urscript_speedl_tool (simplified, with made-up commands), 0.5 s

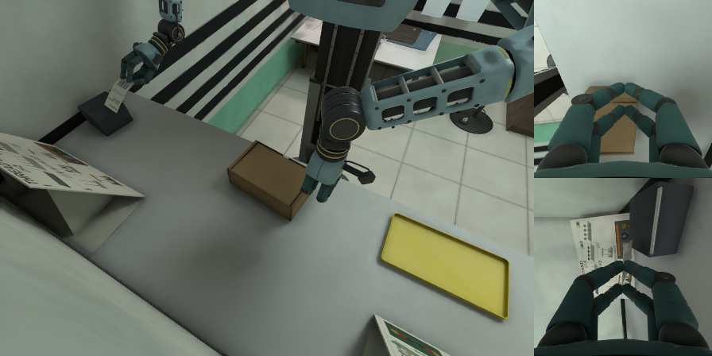R -460 505 750, -59 32 -74, 20 95 25, 0, tips 18 -5 131, 19 7 131, -19 5 130, -19 -7 130. L 117 505 313, -1 100 -3, -59 -3 -81, 0, tips 19 9 130, 19 -5 130, -19 -3 131, -19 10 131. Base. Camera 653, -1 82 57, 100 1 0

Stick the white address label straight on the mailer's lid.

right: speedl(in_tool([-0.281, 0.002, -0.052, -0.05, -0.02, -0.01]), a=5)
right: rq_move(254)
right: set_thumb([0.000, 0.000, 0.000])
right: set_index([0.000, 0.000, 0.000])
right: set_middle([0.000, 0.001, 0.002])
right: set_ring([0.000, 0.000, 0.000])
left: speedl(in_tool([0.000, 0.000, 0.000, 0.00, 0.00, 0.00]), a=5)
left: rq_move(255)
left: set_thumb([0.000, 0.000, 0.000])
left: set_index([0.000, 0.000, 0.000])
left: set_middle([0.000, 0.000, 0.000])
left: set_ring([0.000, 0.000, 0.000])
set_base([0.000, 0.000, 0.000])
